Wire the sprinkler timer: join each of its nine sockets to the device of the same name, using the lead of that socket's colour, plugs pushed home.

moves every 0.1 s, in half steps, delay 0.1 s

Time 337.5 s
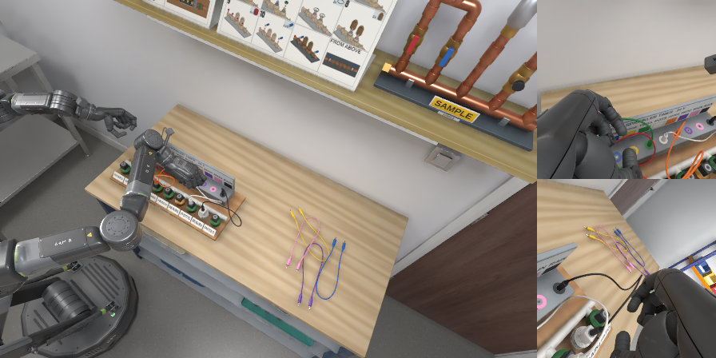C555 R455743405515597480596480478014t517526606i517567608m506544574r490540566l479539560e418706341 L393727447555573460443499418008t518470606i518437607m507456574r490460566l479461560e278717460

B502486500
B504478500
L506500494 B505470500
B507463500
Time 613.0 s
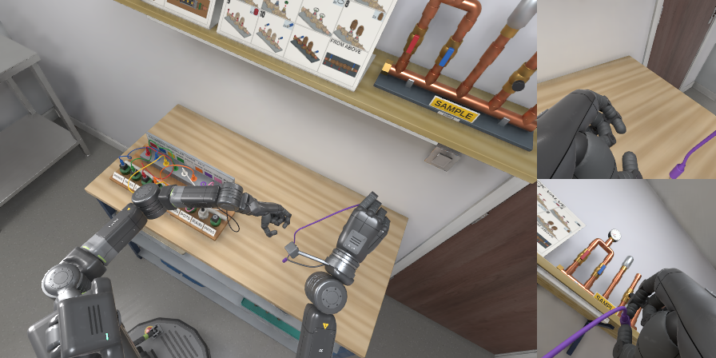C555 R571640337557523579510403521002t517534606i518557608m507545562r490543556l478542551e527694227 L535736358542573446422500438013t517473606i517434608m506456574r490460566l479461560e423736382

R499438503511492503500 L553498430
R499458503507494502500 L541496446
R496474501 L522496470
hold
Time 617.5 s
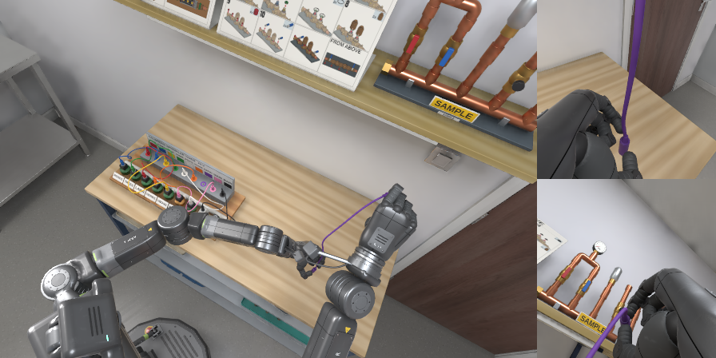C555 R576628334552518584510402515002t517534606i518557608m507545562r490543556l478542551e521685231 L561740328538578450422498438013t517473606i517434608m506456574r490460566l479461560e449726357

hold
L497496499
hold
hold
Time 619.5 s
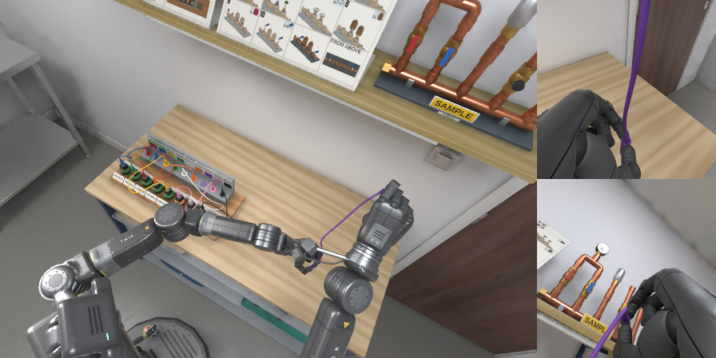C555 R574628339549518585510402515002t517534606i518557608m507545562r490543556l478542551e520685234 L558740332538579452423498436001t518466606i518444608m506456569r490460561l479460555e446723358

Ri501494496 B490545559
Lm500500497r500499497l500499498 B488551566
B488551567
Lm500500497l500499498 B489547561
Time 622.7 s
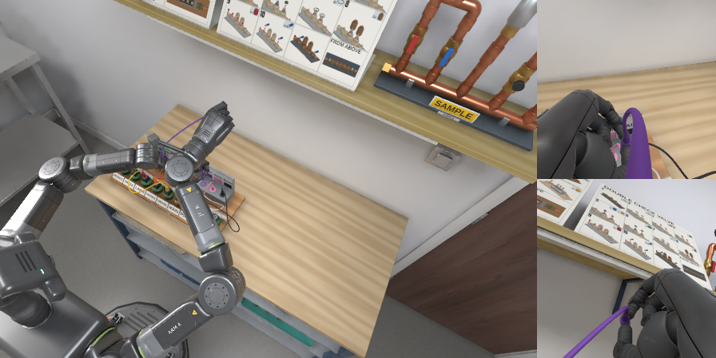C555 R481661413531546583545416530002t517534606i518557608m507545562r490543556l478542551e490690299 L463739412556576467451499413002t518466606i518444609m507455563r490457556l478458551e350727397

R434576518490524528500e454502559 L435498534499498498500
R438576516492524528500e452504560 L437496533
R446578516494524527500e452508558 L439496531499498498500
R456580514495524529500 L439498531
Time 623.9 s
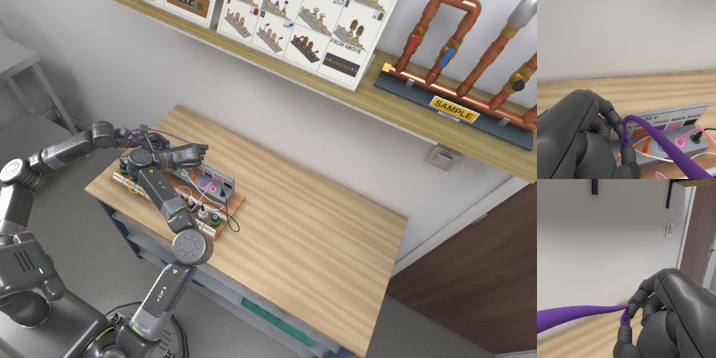C555 R461717424533571562592460497002t517534606i518557608m507545562r490543556l478542551e468705330 L424739434560573468454500411002t518466606i518444609m507455563r490457556l478458551e317733398

R497594516504528526500e464556533 L442500530
R496592514504528526500e460554532 L442496530499498498500
R496592512506528523500e459554528 L451504525
R497592511506528523500e456554527 L460510519
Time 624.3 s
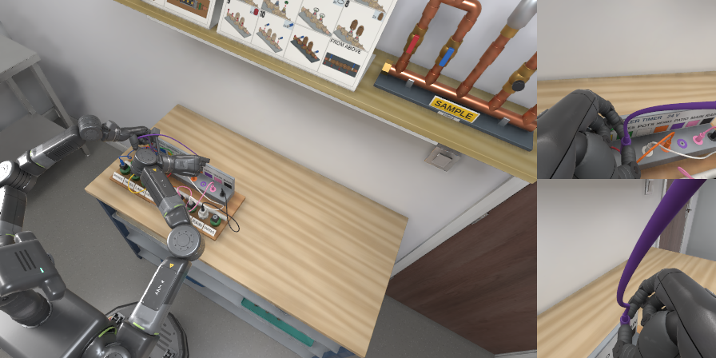C555 R460737427531575558595478478002t517534606i518557608m507545562r490543556l478542551e462716337 L412740441562572469455500411002t518466606i519444609m507455563r490457556l478458551e309734396

R499590509507528521500e458552520 L476520510
R499588504507526521500 L487526504
R500580500506520517500 L497526499
R501570497504514511500 L499524498
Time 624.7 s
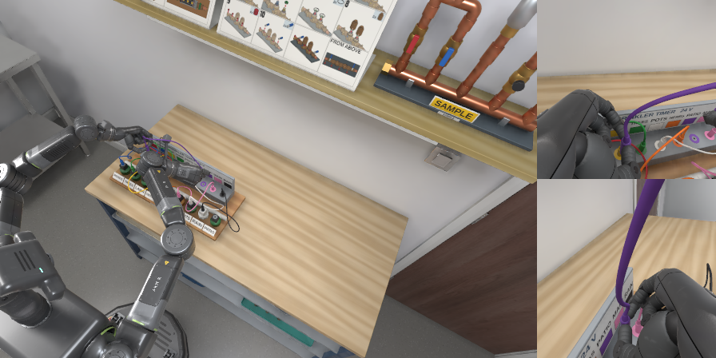C555 R459756430531577556591494459002t517534606i518557608m507545562r490543556l478542551e454727341 L407744444562572468455500411002t518466606i519444609m507455563r490457556l478458551e305736395

R499556498502508506500 L501518497
R499544498 L501512497
R501528496
R501516496
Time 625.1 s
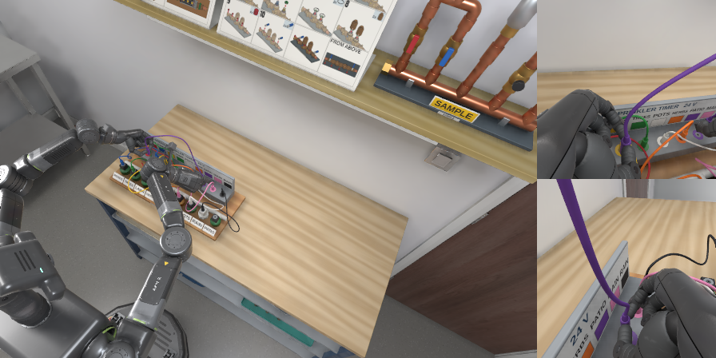C555 R459768430531578555589498454002t517534606i518557608m507545562r490543556l478542551e451734342 L407748444562572468455500411002t518466606i519444609m507455563r490457556l478458551e305738394

R501506496
hold
R501498497
hold
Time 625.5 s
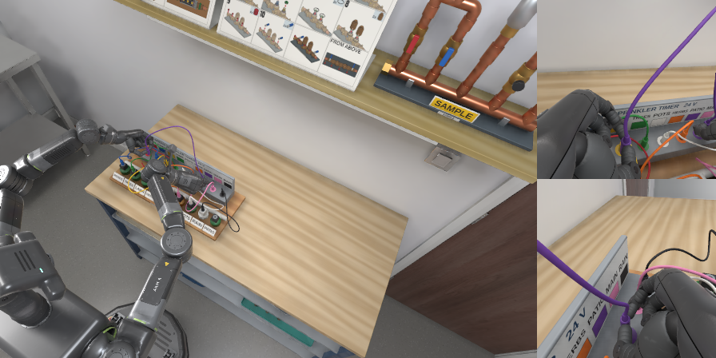C555 R459770430531578555589498454002t517534606i518557608m507545562r490543556l478542551e451736342 L407748444562572469455500411002t518466606i519444609m507455563r490457556l478458551e305738394

hold
hold
hold
R504496494 L503496495
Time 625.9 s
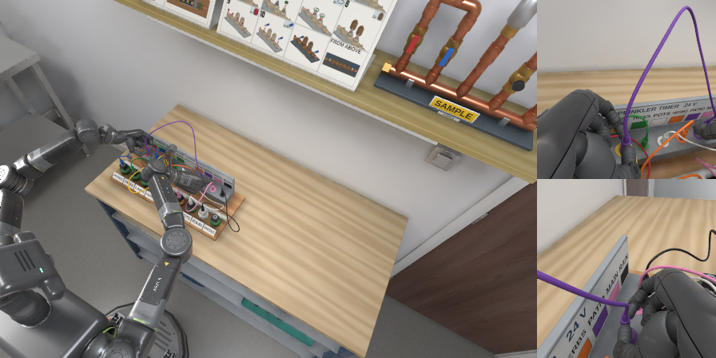C555 R459770430531578555589497454002t517534606i518557608m507545562r490543556l478542551e451736342 L407748444562572469455500411002t518466606i519444609m507455563r490457556l478458551e305738394

hold
hold
R501498497
hold
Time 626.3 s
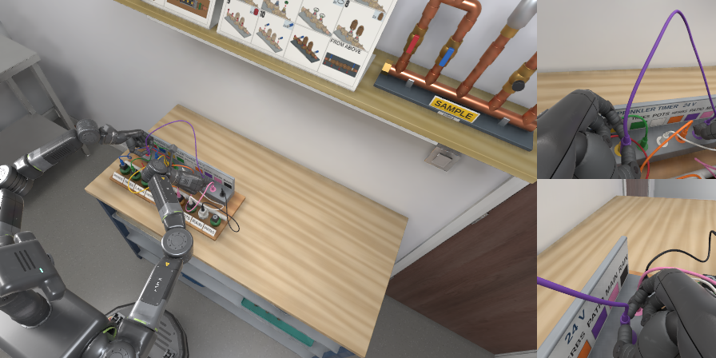C555 R460770429530578555589497454002t517534606i518557608m507545562r490543556l478542551e452736342 L408748444562572469455500411002t518466606i519444609m507455563r490457556l478458551e305738395

hold
hold
hold
hold
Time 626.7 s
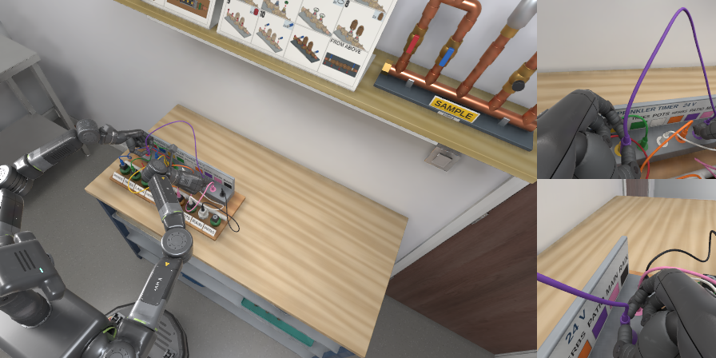C555 R460770430531578555589497454002t517534606i518557608m507545562r490543556l478542551e452736342 L408748444562572469455500411002t518466606i519444609m507455563r490457556l478458551e305738395

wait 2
R503502495
R502508493
R502510493497500499500
R501508496
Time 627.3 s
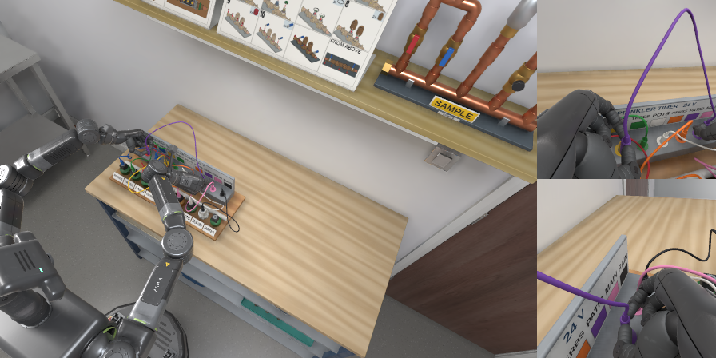C555 R460771429530578555589497454002t517534606i518557608m507545562r490543556l478542551e452736342 L408748444562572469455500411002t518466606i519444609m507455563r490457556l478458551e305738395

R501506497
R501506497
hold
R501502496
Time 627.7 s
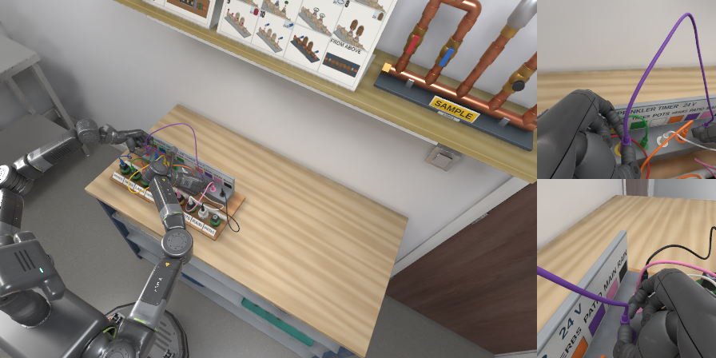C555 R460773429531578554589496454002t517534606i518557608m507545562r490543556l478542551e452737342 L408748444562572469455500411002t518466606i519444609m507455563r490457556l478458551e305738395

hold
R501502497 L503498497
R501500497
Ri501493496
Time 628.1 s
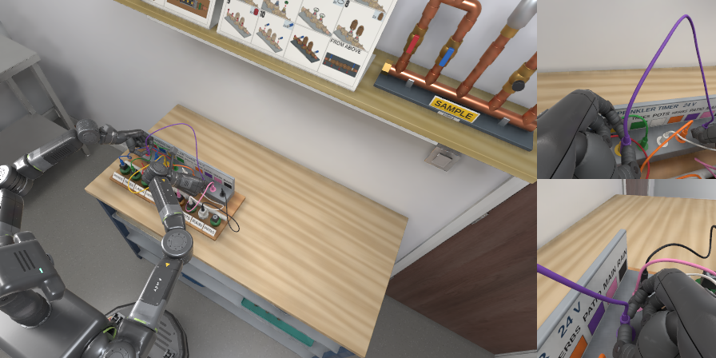C555 R460773429531578554589496454002t517534606i518557608m507545562r490543556l478542551e452738342 L408748444562572469455500411002t518466606i519444609m507455563r490457556l478458551e305738395

Rt501508496i502492495
R501500497t501510495i502490494
R501502497t501509496i502492495
R501504497t500507497i501493496 Lt500488494i503513491
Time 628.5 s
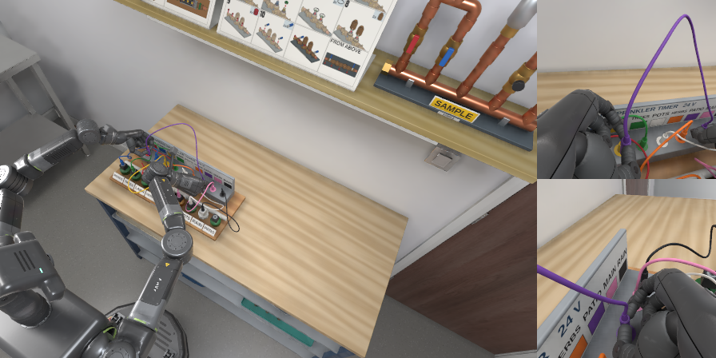C555 R460773429531578554589496454002t518534606i519557608m507545562r490543556l478542551e452738342 L408748444562572469455500411002t518466606i519444609m507455563r490457556l478458551e305738395

R501506497t501509496i502492495
Rt501510495i502491494
Rt501511495i502490494
Rt500512494i501488493
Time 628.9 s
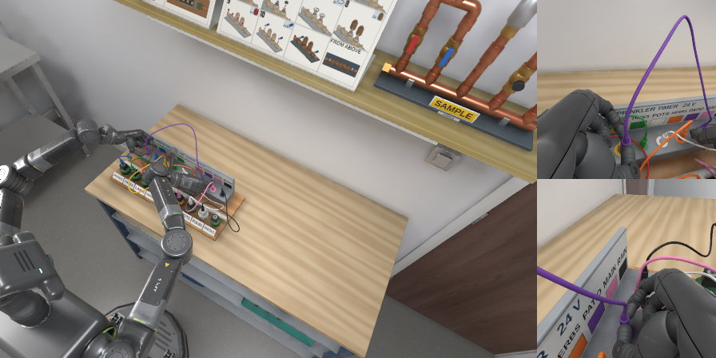C555 R460774429531578554589496454002t518534606i520556608m507545562r490543556l478542551e451738342 L408748444562572469455500411002t517466606i518444609m507455563r490457556l478458551e305738395

Rt500513494i501488493
hold
Rt502513493
hold
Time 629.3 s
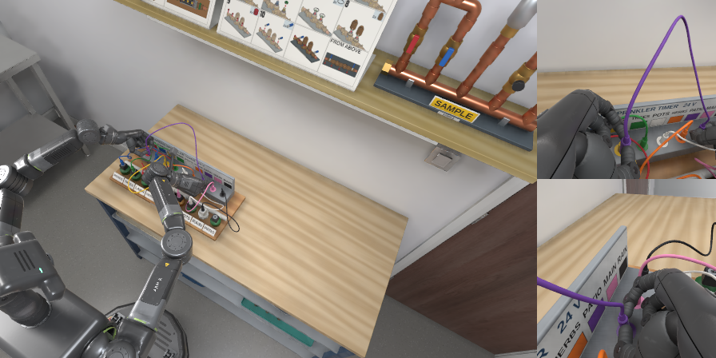C555 R460774429531578554589496454001t517534607i521556608m507545562r490543556l478542551e451738342 L408748444562572469455500411002t517466606i518444609m507455563r490457556l478458551e305738395

hold
hold
hold
hold
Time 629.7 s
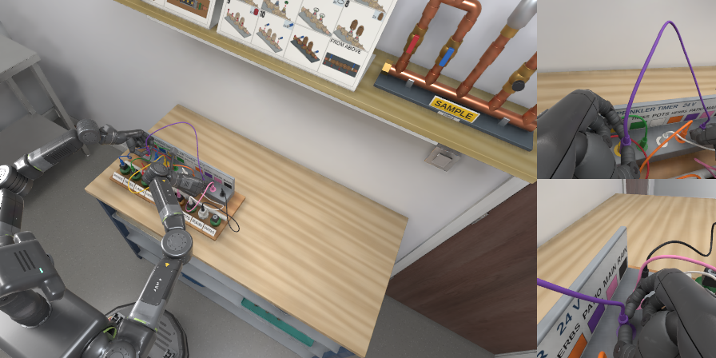C555 R460774429531578554589496454002t517534607i520556608m507545562r490543556l478542551e451738342 L408748444562572469455500411002t517466606i518444609m507455563r490457556l478458551e305738395

R503502495t503516491i501487492
R503506495t504519488i502484489
R503508497
R504510499
R504510499 L501498497
